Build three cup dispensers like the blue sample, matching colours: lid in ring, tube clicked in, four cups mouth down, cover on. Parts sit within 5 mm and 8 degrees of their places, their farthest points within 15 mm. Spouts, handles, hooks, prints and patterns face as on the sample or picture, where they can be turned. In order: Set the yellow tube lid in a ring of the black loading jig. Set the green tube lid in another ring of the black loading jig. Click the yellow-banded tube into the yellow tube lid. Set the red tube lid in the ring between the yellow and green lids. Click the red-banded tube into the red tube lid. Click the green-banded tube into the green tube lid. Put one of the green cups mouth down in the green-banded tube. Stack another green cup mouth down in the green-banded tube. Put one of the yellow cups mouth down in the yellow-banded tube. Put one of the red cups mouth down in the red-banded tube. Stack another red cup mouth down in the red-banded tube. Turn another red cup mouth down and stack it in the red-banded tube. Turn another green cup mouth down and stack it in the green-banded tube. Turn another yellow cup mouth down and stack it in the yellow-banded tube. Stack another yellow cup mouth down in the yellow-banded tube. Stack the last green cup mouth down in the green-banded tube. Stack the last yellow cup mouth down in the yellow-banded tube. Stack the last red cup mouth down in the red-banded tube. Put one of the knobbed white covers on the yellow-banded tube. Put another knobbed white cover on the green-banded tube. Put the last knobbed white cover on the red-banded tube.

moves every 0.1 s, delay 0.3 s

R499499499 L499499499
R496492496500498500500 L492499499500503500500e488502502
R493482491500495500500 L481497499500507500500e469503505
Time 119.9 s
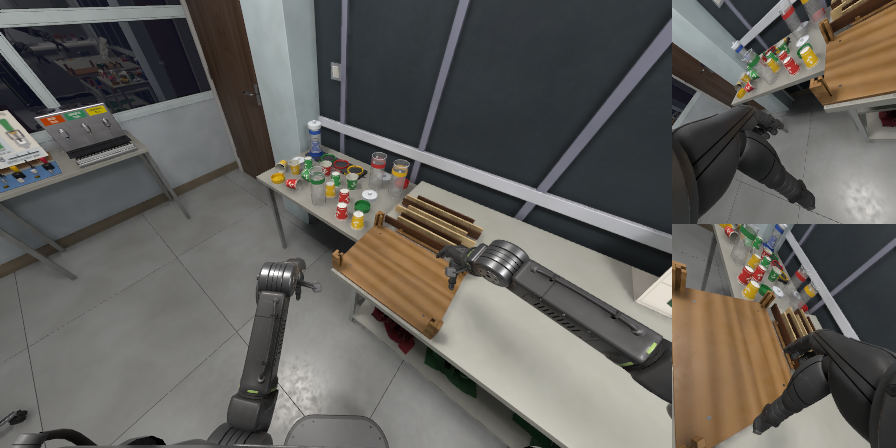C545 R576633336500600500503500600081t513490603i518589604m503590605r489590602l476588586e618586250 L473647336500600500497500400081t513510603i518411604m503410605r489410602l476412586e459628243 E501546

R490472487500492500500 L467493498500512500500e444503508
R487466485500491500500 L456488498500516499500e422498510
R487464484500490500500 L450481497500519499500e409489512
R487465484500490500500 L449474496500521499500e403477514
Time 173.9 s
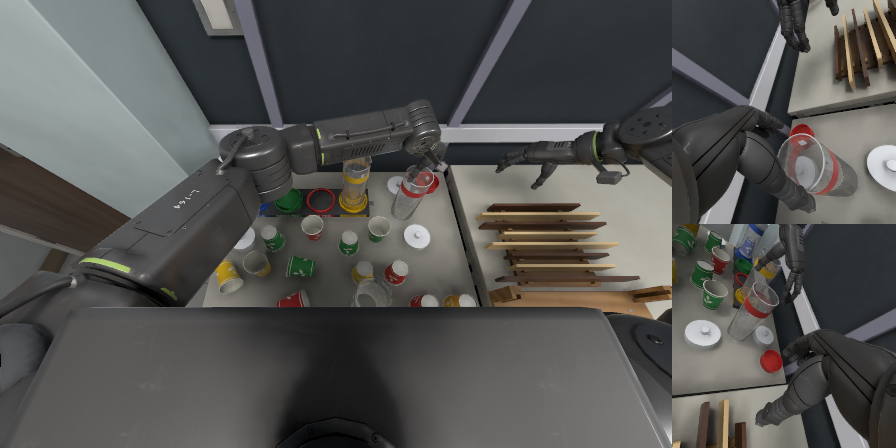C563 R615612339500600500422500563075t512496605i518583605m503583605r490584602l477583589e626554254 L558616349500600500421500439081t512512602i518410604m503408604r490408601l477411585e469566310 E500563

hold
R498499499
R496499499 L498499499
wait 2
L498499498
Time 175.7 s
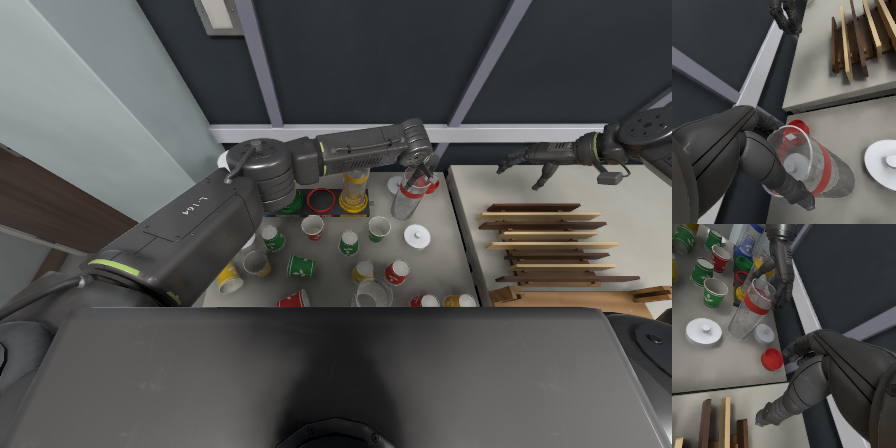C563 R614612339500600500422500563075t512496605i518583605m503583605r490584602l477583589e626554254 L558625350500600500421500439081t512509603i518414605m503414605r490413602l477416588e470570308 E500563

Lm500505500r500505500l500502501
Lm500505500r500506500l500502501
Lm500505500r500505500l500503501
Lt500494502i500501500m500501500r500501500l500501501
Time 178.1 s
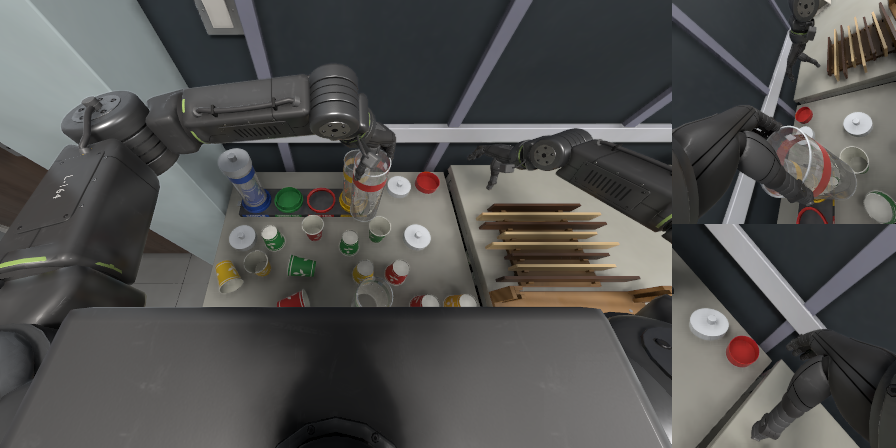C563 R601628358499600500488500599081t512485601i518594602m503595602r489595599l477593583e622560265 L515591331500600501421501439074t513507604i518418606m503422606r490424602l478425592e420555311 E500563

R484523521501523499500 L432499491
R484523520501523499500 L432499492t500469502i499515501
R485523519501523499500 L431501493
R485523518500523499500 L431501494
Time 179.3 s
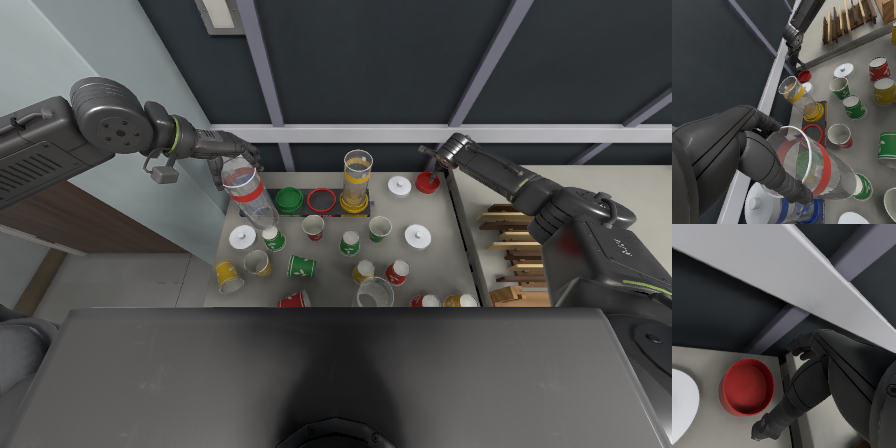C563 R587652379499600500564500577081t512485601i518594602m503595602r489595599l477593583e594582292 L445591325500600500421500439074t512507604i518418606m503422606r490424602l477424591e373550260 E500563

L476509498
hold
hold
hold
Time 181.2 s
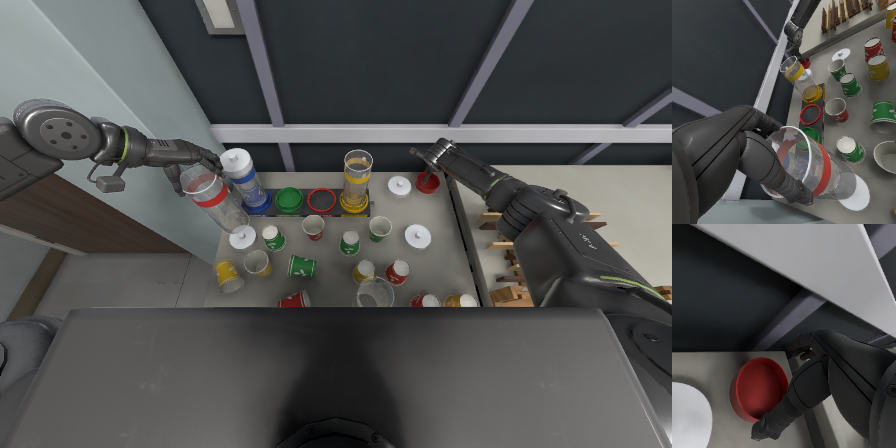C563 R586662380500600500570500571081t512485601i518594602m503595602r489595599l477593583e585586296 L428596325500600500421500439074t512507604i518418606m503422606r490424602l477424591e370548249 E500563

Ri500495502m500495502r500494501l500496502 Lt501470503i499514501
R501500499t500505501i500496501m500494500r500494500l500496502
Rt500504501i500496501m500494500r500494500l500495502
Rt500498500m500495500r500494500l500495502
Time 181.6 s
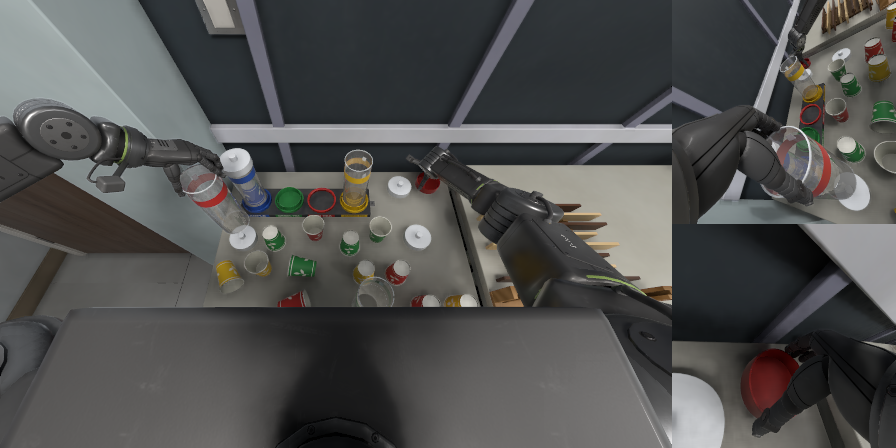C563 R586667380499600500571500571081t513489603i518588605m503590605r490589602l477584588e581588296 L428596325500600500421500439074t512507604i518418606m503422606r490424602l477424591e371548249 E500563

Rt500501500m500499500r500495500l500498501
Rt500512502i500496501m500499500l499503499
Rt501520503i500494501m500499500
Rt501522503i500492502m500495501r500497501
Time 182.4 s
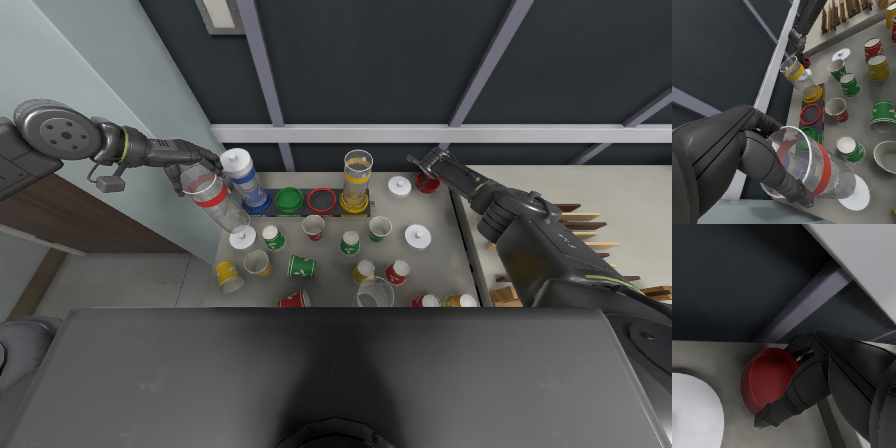C563 R586667380500600500571500571080t513494604i518586605m503586605r489582602l477580590e581588296 L428596325500600500421500439076t512508604i518418606m503422606r490424602l477424591e370548249 E500563

R500484497e513491499
R500468496500499501500 Lt502469503i499513501r499500501
R499451490499499504500t499518502i500491502r501498500
R496442481498498507500
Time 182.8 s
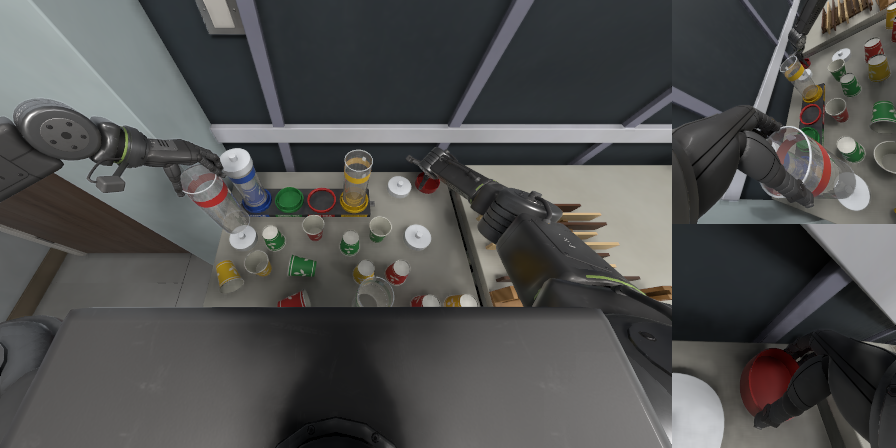C563 R585665380500600500571500571079t513493604i517585605m503585605r489581603l477580590e582587296 L428596325500600500421500439076t512508604i518418606m503422606r490424602l477424591e371548249 E500563

R492439472496497511500
R488440466496496513500e545473476
R481443464495495514500e537474479
R474446465495495513500e528477483
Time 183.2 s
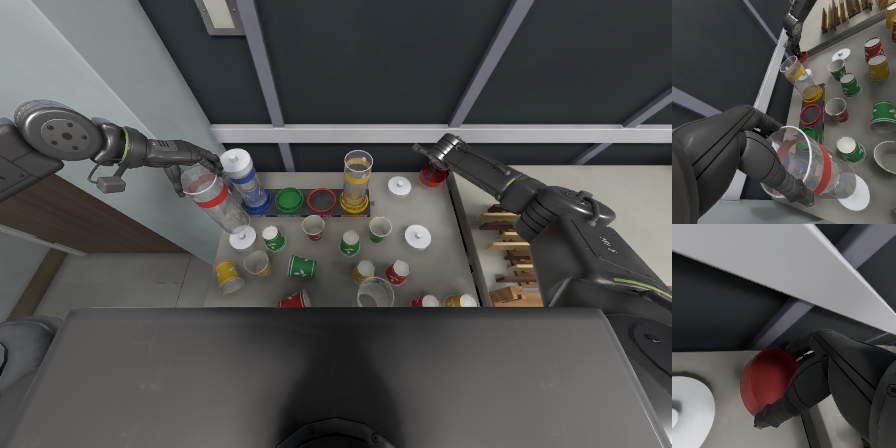C563 R584648375493600499569506572079t513493604i518585605m503585605r490582602l477580590e598580290 L428596325500600500421500439075t513508604i518418606m503422606r489424603l477424591e370548249 E500563

R465449469496495512500e519478490
R458452473496495511500e512473499
R452456476497496509500e505469508
R447460479497496507500e498468515
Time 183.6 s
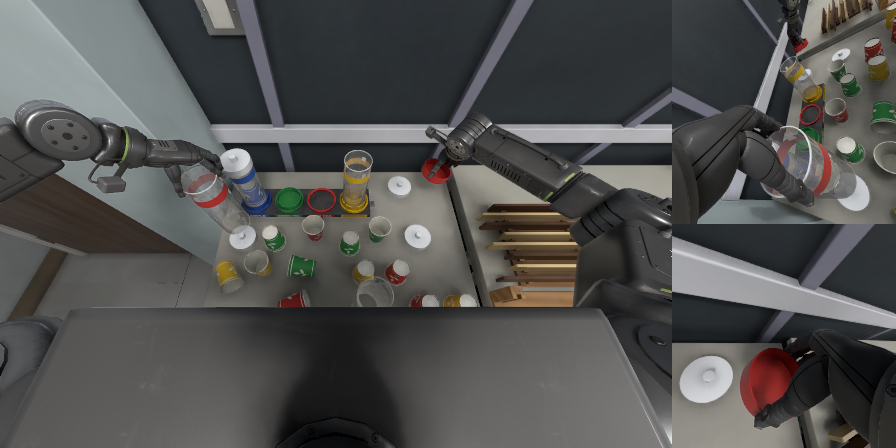C563 R575629364478597494563519575079t513493604i518585605m503585605r490582602l477580590e609572284 L428596325500600500421500439075t513508604i518418606m503422606r489424603l477424591e370548249 E500563

R443464483498496505500e490468522
R440468487499496504500e483468527
R437471490e475466532
R436473492500497502500t498517502i500490502m501494500e467463535
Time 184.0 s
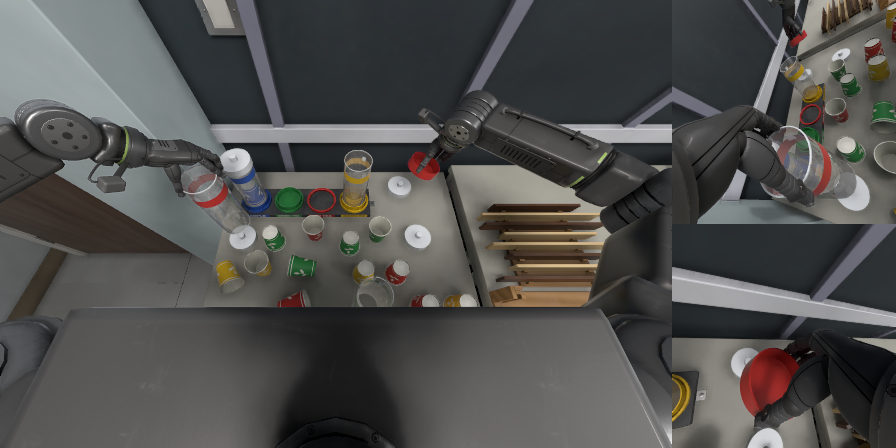C563 R554613356470595490557527578079t513493604i518585605m503585605r490582602l477580590e610561287 L428596325500600500421500439075t513508604i518418606m503422606r489424603l477424591e370548249 E500563

R435474493500497501500e462460534 Le501501501
R435475493501497501500e456457532
R435476494501496500500e451456529
R435478495502495499500e445454525
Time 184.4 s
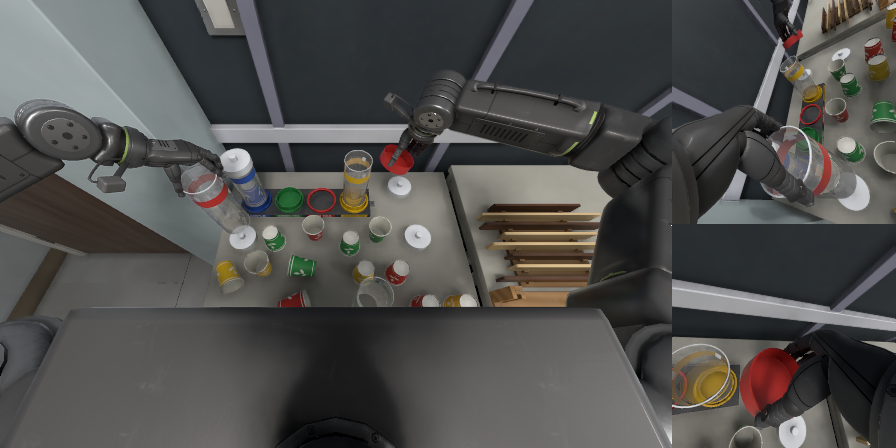C563 R532604354469594489553527580079t512493604i518585605m504585605r490582602l477580590e600548299 L428596325500600500421500439075t513508604i518418606m503422606r489424603l477424591e370548249 E500563

R434480496503493498500e437454521 Lt500470503i499514501m501511499r501501499
R435483498504491496500t500517502i499490502r500497500e433457515
R441489501505487493500e436471511
R449497505507484491500e443488509
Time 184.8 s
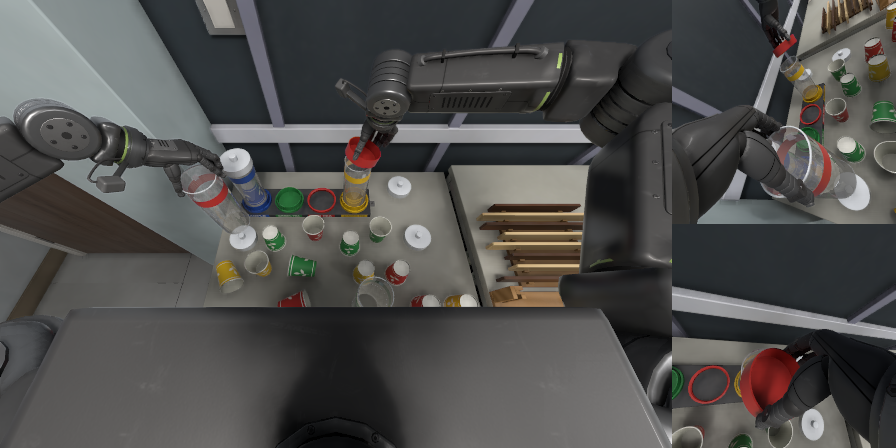C563 R508597352471595489549524584079t512493604i518585605m504585605r490582602l477580590e581532308 L428596325500600500421500439075t513508604i518418606m503422606r489424602l477424591e371548249 E500563

R463510508508482490500t501518503r500496500e455503508
R476523510508481489500e465512507
R485540510507482490500e471522507
R489553509507483491500e474533508
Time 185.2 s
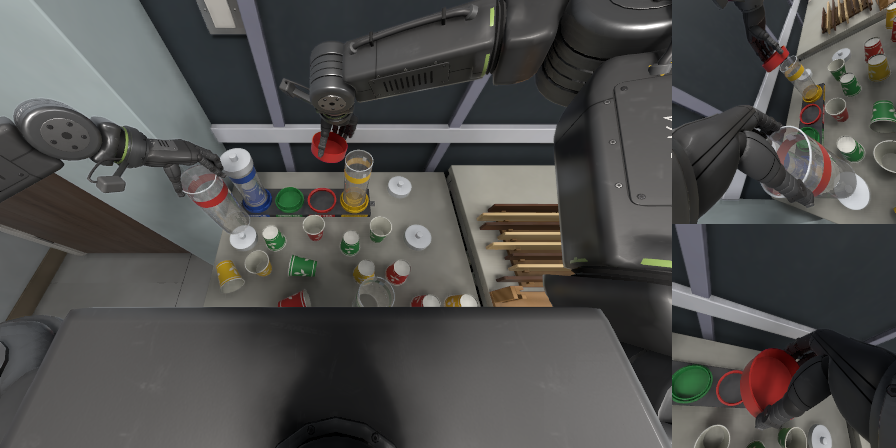C563 R493596354482598492536515592080t512493604i518585605m504585605r490581602l477580590e561525312 L429596325500600500421500439075t512508604i518418606m504422606r490424602l477424591e371548249 E500563

R492563506506486493500e482547508
R494567504504489495500e488559506 Le501500501
R497570502503492496500e494565502
R499570501502494498500e495569498
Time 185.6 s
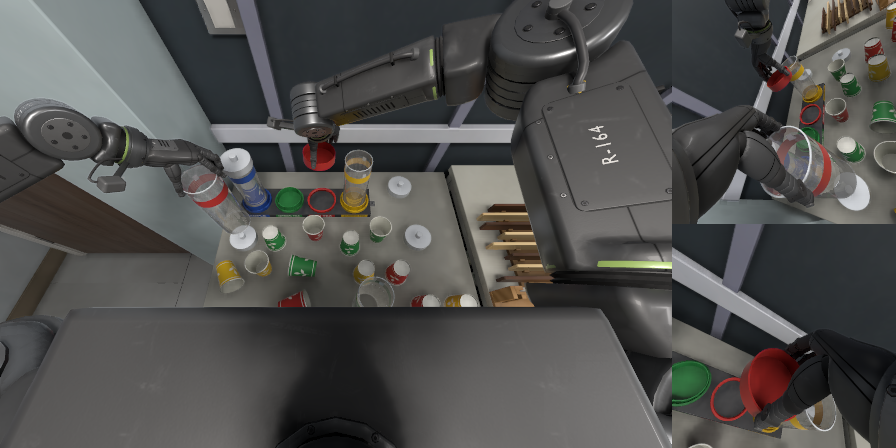C563 R488613358495600497518504598080t513493604i518585605m504585605r490581602l477580590e552535314 L429596325500600500421500439075t512508604i518418606m504422606r490424602l477424591e371548249 E500563

R501570500502495499500e496567493
R502569499e493564489
R502561499501498500500
R503550498501498500500
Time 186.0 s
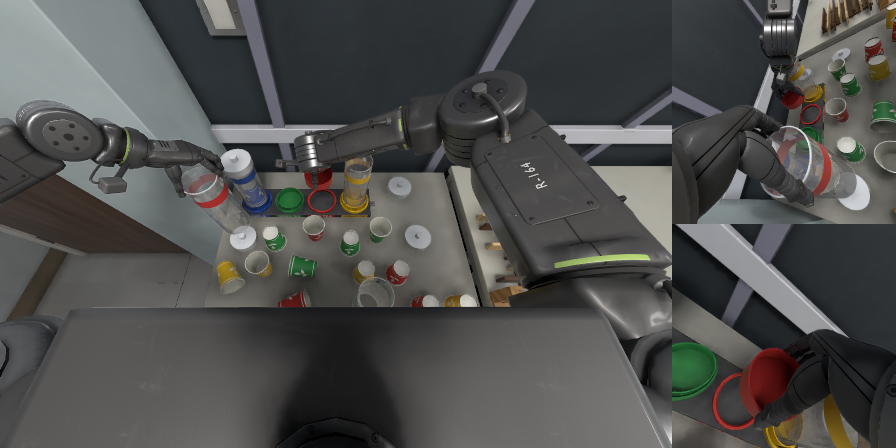C563 R486637359499600499509501600080t513493604i518585605m504585605r490581602l477580590e549557314 L429596325500600500421500439075t512508604i518418606m504422606r490424602l477424591e371548249 E500563

R503531498
R503515498
hold
hold
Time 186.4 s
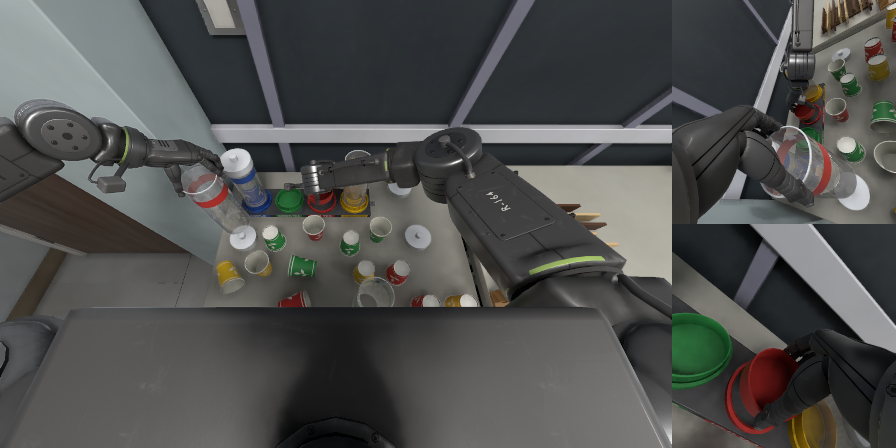C563 R486655360499600499506501600080t513493604i518585605m504585605r490581602l477580590e546572311 L429596325500600500421500439075t512508604i518418606m504422606r490424602l477424591e371548249 E500563

hold
hold
Lt501471503i499513501r499500500
R502499499
hold
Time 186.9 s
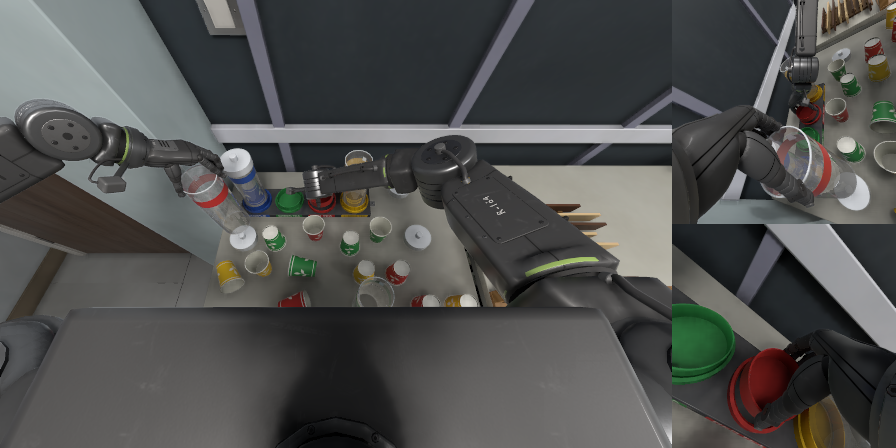C563 R486656359499600500506500600080t513493604i518585605m504585605r490581602l477580590e546573310 L429596325500600500421500439075t513508604i518418606m504422606r489424602l477424591e371548249 E500563

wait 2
R501500499
R502502498501500499500
R502504497502500499500
R502505497503500499500
R502505497e501511496
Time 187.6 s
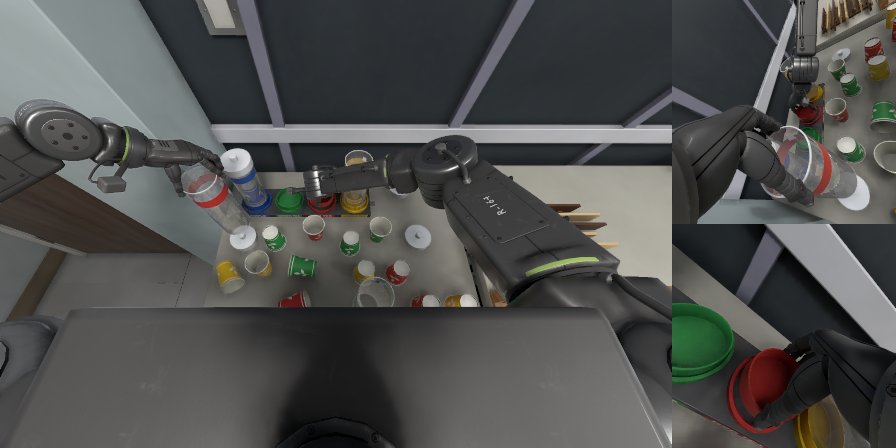C563 R487656360499600500506500600080t513493604i518585605m504585605r490581602l477580590e546573310 L429596325500600500421500439075t513508604i518418606m504422606r489424602l477424591e371548249 E500563

R502505498e500512496
R502506499e499511496
R501506499
R501506499
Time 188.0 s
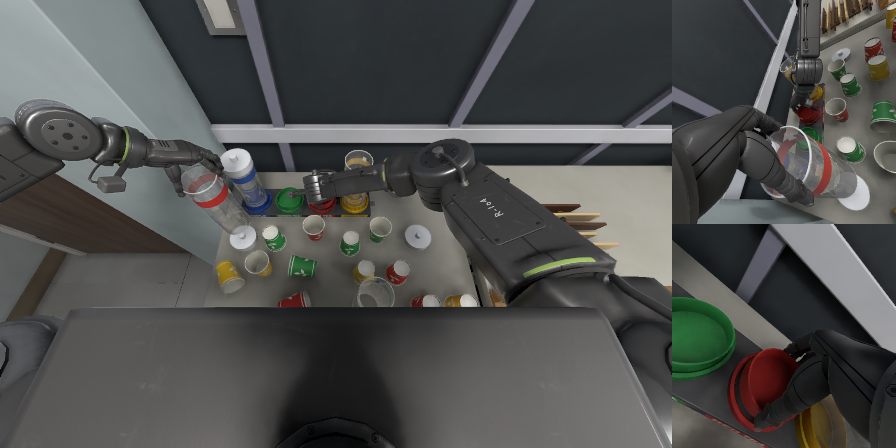C563 R487658359500600502506498600080t513493604i518585605m504585605r490581602l477580590e546576309 L429596325500600500421500439075t513508604i518418606m504422606r489424602l477424591e371548249 E500563

R501505499
R501506499
R501506499
R501506499
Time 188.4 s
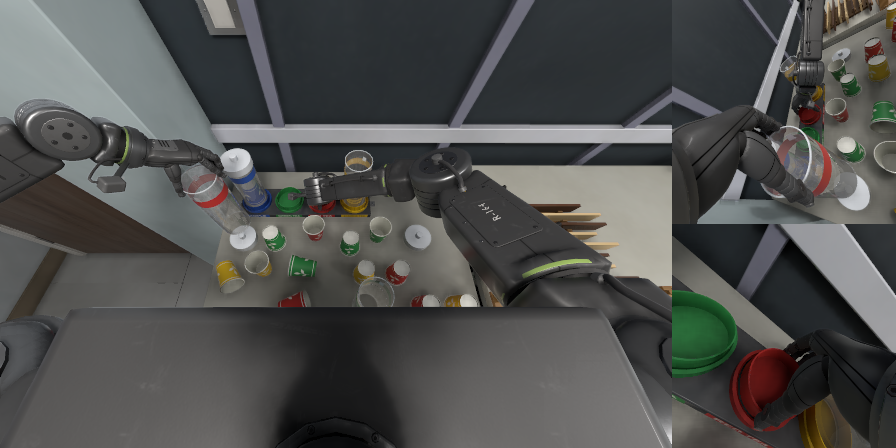C563 R487661359500600502506498600080t513493604i518585605m504585605r490581602l477580590e546578308 L429596325500600500421500439075t513508604i518418606m504422606r489424602l477424591e371548249 E500563

R501506499
R501507499t502518502r500498500
R501507499
hold
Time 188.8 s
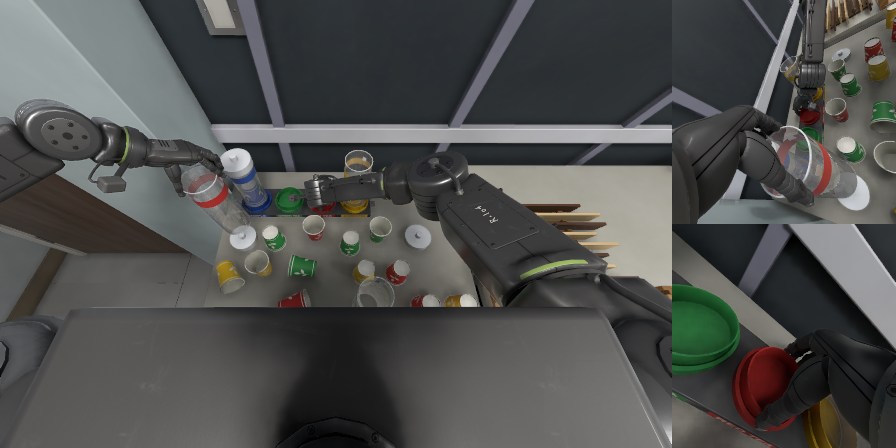C563 R487663359500600503506497600080t511493604i518586605m504585605r489580602l477580590e545579308 L428596325500600500421500439075t513508604i518418606m504422606r489424602l477424591e371548249 E500563

R501499499t503518503i499488502m500496501r501500500
hold
hold
hold
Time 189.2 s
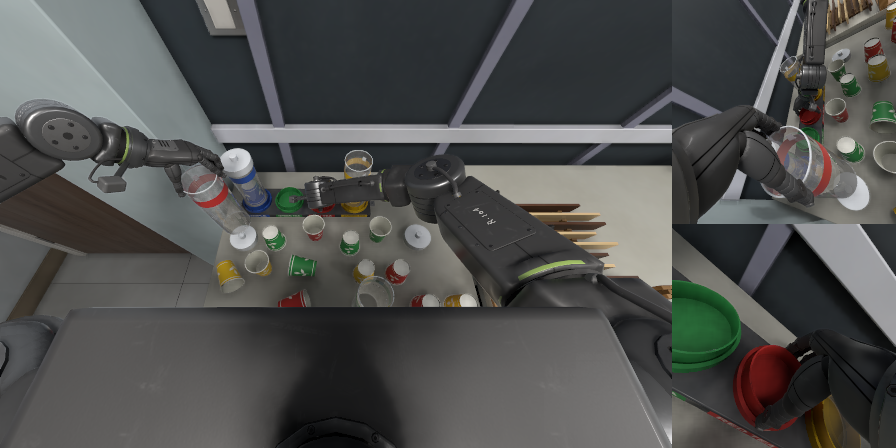C563 R487664360500600503506497600080t511493604i518586605m504585605r489580602l477580590e545580308 L428596325500600500421500439075t513508604i518418606m504422606r489424602l477424591e371548250 E500563

Ri499490502r500498501
hold
Rt501509502i500495501m500498500r500499500
R500499499t500499500i500499500m500499500r500500499
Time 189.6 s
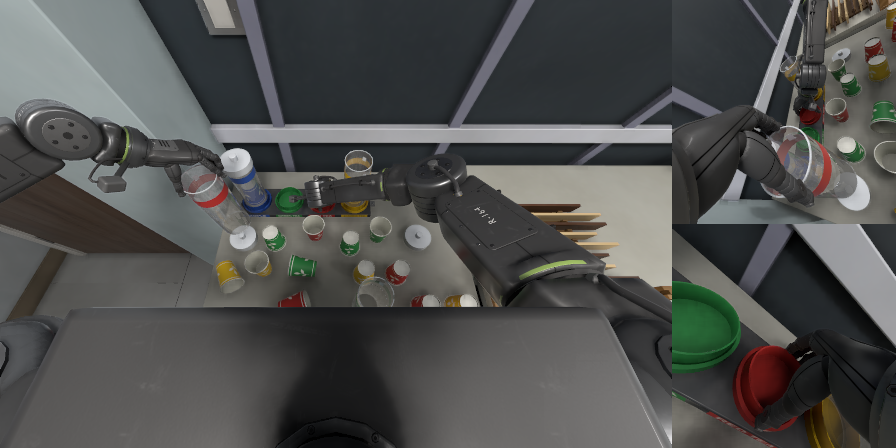C563 R487663359500600503506497600080t512492604i517585605m503584605r490580602l477580590e545579308 L428596325500600500421500439075t513508604i518418606m504422606r489424602l477424591e371548249 E500563

Rt500499500i500501500m500501500r500501499l500501500
Rt500499500i500501500m500502500r500502500l500502499
R501498499t500499500i500502500m500503500r500503500l500503499
R501497499t501499500m500503500r500503500l500503498
R501491499t501494497i500506497m500507498r500511498l500507496
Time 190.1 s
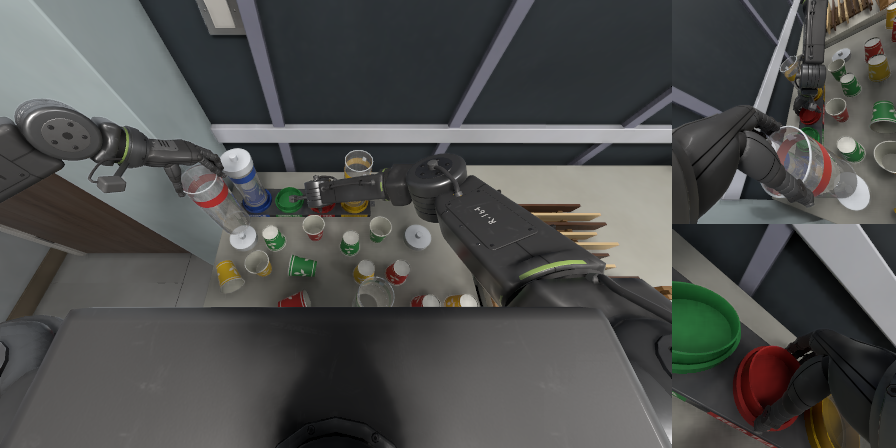C563 R487663359500600502506498600081t511489603i517587605m503585605r489581601l477580590e545579308 L429596325500600500421500439075t513508604i518418606m504422606r489424602l477424591e371548249 E500563

R501479499500499500500t501495498
R501464497499498500500t501506502i500495501m500495500r500498501l500502499
R500450494498497500500t501511503m500495501e517468513
R499442489496498500500i500495501l500499501e518463513
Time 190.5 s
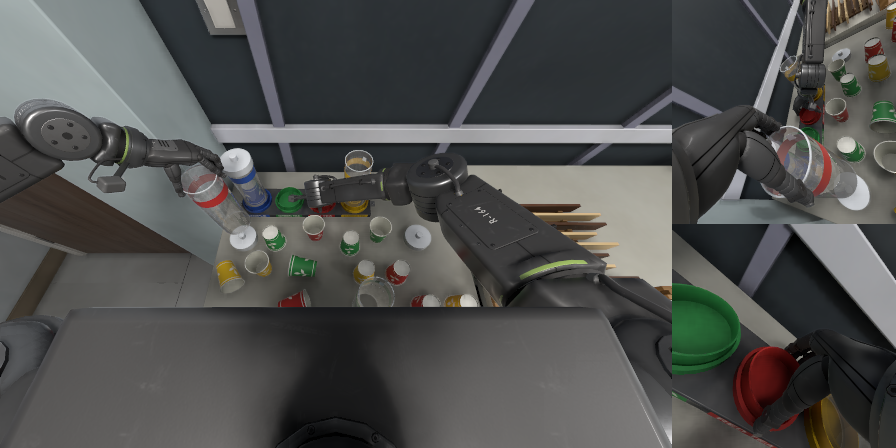C563 R487660359500600503506497600081t512485601i517590604m503592604r489591600l477587586e546578308 L429596325500600500421500439075t513508604i518418607m504422606r489424602l477424591e371548249 E500563

R498439483494499499500i500499499m500496500e514460512
R496442474492501499500t500502501i500504499m500498500l500497502
R496446466490503499500t500507503i500501500m500497501e507464507 Lt500471503i499513501r501500500
R499452458489504499500t499500500i501502498m500498500l500498501e503455506 L508499502
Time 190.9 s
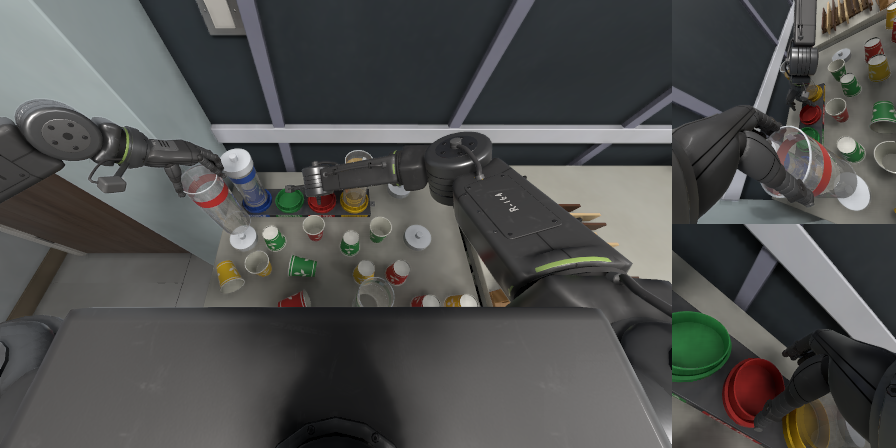C563 R487645357500600500504500600077t513494604i517581607m503587605r489584602l477586587e553566313 L429596325500600500421500439075t513508604i518418607m504422606r489424602l477424591e371548249 E500563

R506459452488505498500t500501500m500497500e500445505 L521500509e504508521
R517469450488505498500t500496499i500503499m500499500e504442502 L536503517e508514538
R530481451489504498500t500499500m500499500e515453499 L548505525
R542492455492502499500t500507501i500502499m500498500e527468496 L556506529501499501500
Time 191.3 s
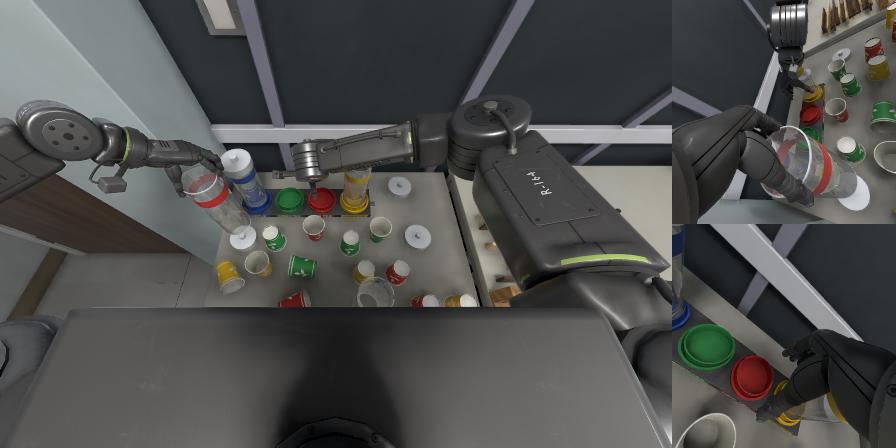C563 R486627345501599489507511599071t513499606i517581607m503583605r489584602l477583588e555552315 L430597326500600500421500439075t512508604i518418606m504422606r489424602l477424591e371549252 E500563

R550503460494500500500t500499500i500502499m500501500e532475494 L560507530
R555511466496499500500t500503500i500503499m500499500e537483492 L561507531
R557516471497498500500t500507501i500501500m500498500e541491491 L560506531
R559518477499498500500t500514501i500498500m500496500e550507487 L558508532502499500500
